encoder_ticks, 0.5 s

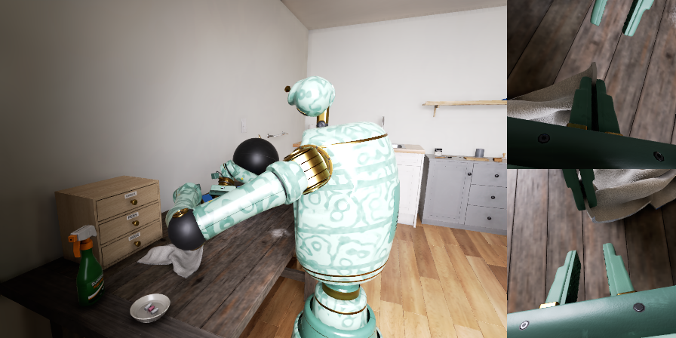R joints 52 14 -37 91 108 -111 -11, 499 -5 135, -10 65 -75, 99 13 -2, 27. L joints 69 45 -72 106 106 -62 -12, 492 78 121, 9 -67 -73, -98 -19 5, 3. Torso joints 278. Base. Camera -95 922 539, 42 -89 -19, -91 -42 0
2639,2211,1631,3088,3276,783,1918,27,2828,2564,1230,3250,3256,1344,1914,3,278,0,0,2048

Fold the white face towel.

2660,2149,1643,2973,3313,796,1825,27,2828,2564,1230,3250,3256,1344,1914,4,278,0,0,2048
